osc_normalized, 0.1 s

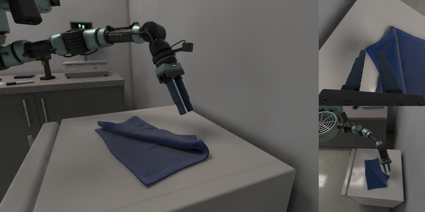R 619 -391 938, 23 -44 -87, -88 -48 1, 27. Camera 364 -844 1105, 34 89 -29, 93 -36 -1

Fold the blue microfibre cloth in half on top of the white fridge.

[0.033, -0.020, -0.016, 0.004, 0.006, 0.042, 0.31]
